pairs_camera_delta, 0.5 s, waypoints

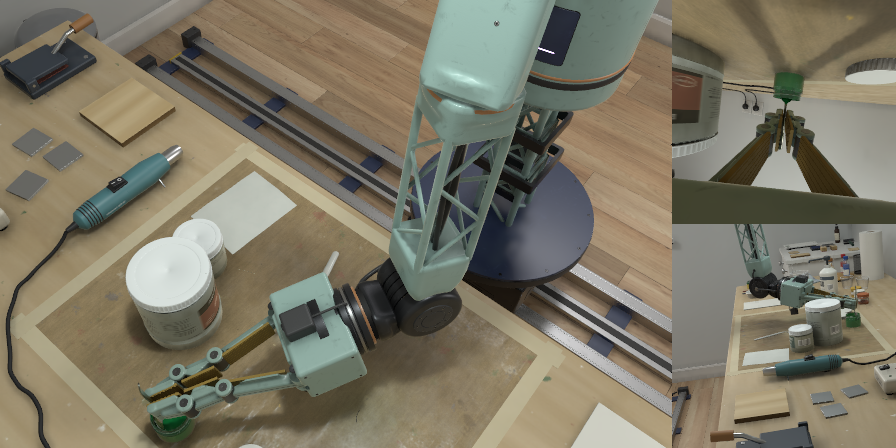R -208 216 795, -92 39 -4, 34 76 -56, 6. Camera 851, 1 -60 -80

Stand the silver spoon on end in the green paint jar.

position x=+0 y=+1 z=+1 rotation rx=+0.0 ry=+0.4 rz=-0.3 grip=+24
